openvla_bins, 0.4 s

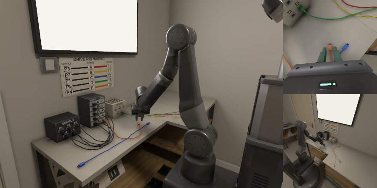R -14 163 1030, -9 72 69, 99 -2 15, 23. Base. Camera 459, 2 -97 -25

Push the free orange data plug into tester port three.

128 131 130 128 128 128 53 128 128 128
